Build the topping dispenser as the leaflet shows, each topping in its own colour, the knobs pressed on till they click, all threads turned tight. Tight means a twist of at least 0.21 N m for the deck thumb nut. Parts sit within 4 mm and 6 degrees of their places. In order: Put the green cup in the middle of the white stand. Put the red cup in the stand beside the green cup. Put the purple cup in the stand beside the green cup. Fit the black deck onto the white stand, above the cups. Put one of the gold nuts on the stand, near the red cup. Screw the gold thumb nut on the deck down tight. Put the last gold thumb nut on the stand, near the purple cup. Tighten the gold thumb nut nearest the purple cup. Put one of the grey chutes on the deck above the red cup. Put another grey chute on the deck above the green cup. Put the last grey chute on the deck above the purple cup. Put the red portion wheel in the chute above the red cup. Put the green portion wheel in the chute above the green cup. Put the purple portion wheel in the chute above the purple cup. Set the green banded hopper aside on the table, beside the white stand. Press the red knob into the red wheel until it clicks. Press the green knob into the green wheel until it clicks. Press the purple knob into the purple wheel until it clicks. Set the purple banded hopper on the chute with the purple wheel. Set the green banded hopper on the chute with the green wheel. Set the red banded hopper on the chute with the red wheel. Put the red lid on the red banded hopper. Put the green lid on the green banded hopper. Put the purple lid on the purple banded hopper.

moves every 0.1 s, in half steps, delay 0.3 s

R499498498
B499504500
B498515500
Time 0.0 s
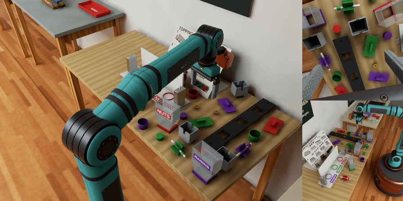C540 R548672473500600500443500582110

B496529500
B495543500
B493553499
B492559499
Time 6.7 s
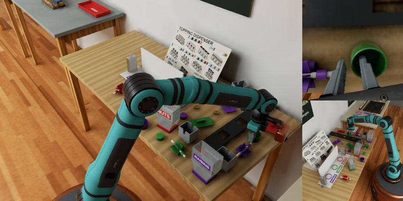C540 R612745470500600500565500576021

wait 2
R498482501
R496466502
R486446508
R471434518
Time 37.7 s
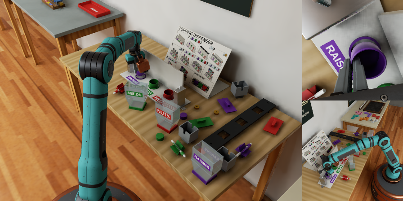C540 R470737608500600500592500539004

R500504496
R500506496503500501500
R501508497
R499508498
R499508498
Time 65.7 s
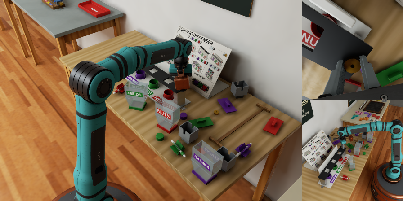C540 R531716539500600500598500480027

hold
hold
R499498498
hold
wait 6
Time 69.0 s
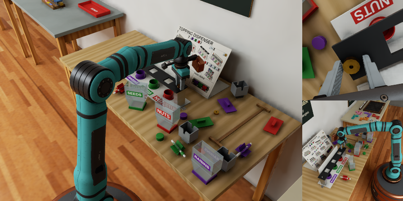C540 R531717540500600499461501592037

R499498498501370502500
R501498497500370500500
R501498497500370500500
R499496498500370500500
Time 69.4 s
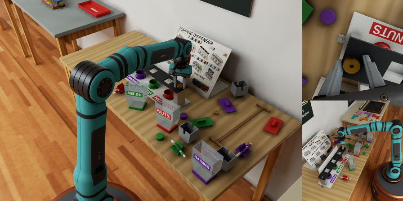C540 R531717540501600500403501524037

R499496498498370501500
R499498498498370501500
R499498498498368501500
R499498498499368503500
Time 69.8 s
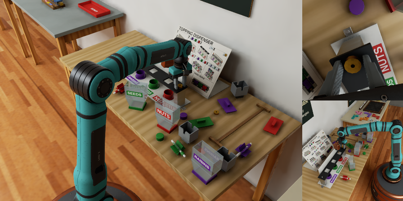C540 R531717540501600500416501446037

R501496497498370501500
R501498497500370500500
R499498498500370500500
R498498496500380500500
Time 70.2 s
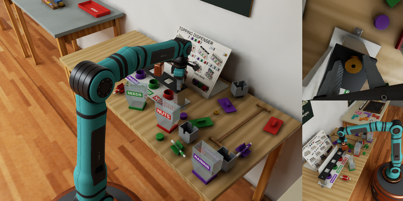C540 R531717540500600500482500402037

R499496498498420501500
R499496498500462500500
hold
R499498498500498500463
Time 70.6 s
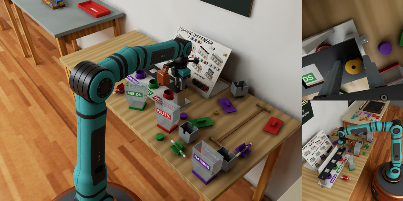C540 R531717540501600500556500417037

hold
hold
hold
R497498499500512500500
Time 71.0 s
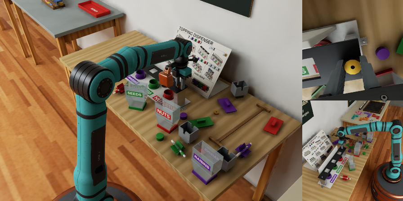C540 R532717540500600500564500423026

R497498499500552500500
R497498499500596500500
R497498499502624499500
R497498499502634499500
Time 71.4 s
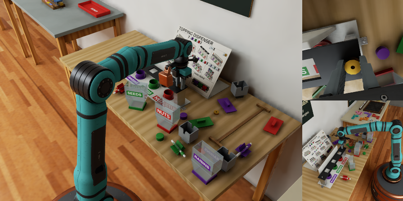C540 R532717540500600500561499421025

R497498499502636499500
R497498499502636499500
R496498502502636499500
R496498502502636499500
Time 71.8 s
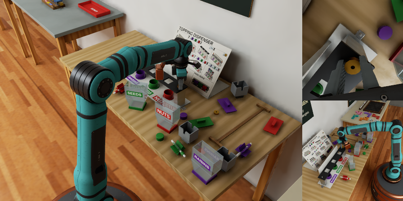C540 R532717539500600499491500400025

R496498502502636499500
R496498502502636499500
R497498504502636499500
R499498503502636499500
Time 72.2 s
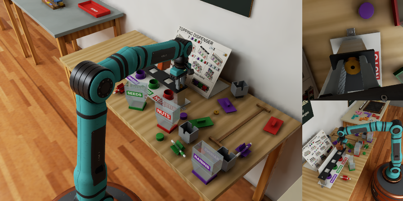C540 R532717539500600499420500440025

R499498503501634497500
R499498503501634497500
R499498503501636497500
R499498503501636497500
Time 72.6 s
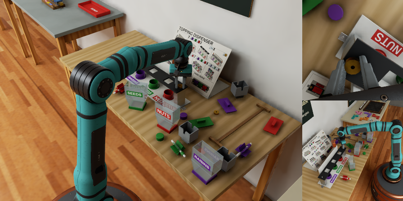C540 R531717539500600499402500519025

R499498503501636497500
R501498502501636497500
R501496502501636497500
R501496502501636497500
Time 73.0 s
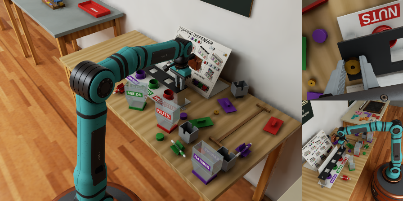C540 R531717539499600499448500586025

R501496502499636498500
R501496502499636498500
R500496500499636498500
R502496499499636498500
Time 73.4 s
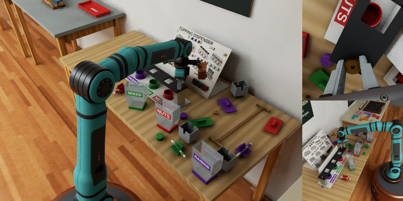C540 R531717540500600500529500596025

R502496499499634498500
R500496500499634498500
R499496498499636498500
R499496498500626500500
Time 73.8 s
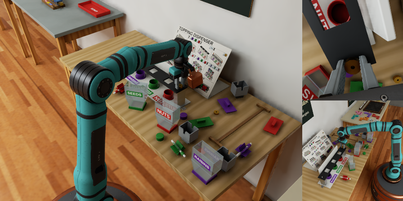C540 R531717540500600500591500542025

R499496498502586499500
hold
hold
hold
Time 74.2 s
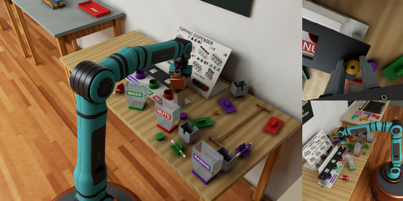C540 R531717540500600499593500464025

R499496498500500500511
hold
hold
R499498498500490500500
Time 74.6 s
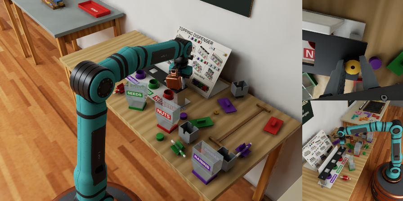C540 R531717540500600500589500455027

R498498496500474500500
R498496496500444500500
R498496496500408500500
R499496498500382500500
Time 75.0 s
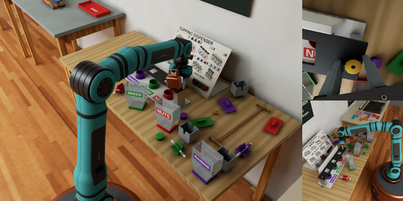C540 R531717540500600499591500458036

R499498498500372500500
R499498498500370500500
R499498498500370500500
R499496498500368500500
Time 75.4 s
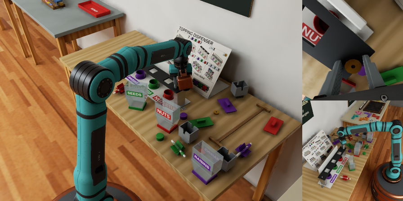C540 R531717540500600499599500514036

R499496498500368500500
R499498498500370500500
R499498498500370500500
R498498496500370500500
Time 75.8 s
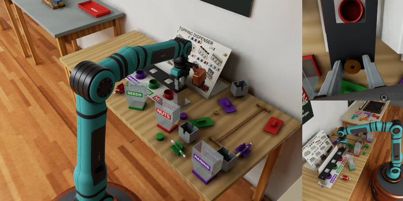C540 R531717540500600499566500575036

R500496496500368500500
R500496496501370502500
R501498497501370502500
R499498498501370502500
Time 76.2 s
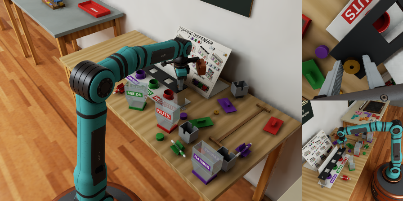C540 R531717540501600499480501598036

R499498498500368500500
R499496498500368500500
R499498498500370500500
R499498498500370500500
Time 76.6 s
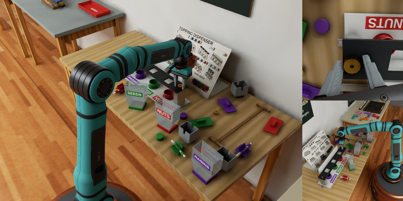C540 R531717540500600499415500552036

R499498498501370502500
R501496497499368503500
R501496497498370501500
R499498498500370500500
